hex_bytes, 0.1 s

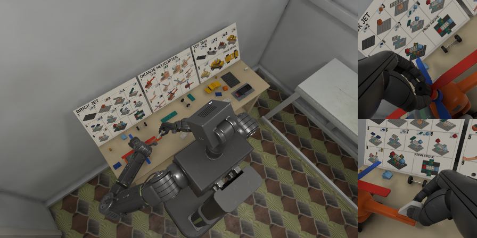R -81 1291 567, -51 77 -39, -61 0 79, 0, tips 13 29 104, 14 45 105, 6 38 53, -9 36 47, -18 35 43. L -209 1253 472, -4 100 2, 62 4 -79, 22, tips 13 -18 105, 20 -52 106, 5 -53 106, -9 -34 56, -18 -33 50. Base. Camera 1404, 2 89 46, 100 -2 0

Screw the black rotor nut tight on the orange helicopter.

800800800800800800FEF8008008008008008008008008008008008008008008008008008007FE800955C388007DB7FA8008008007FB81D7FB800800800800800800800800800
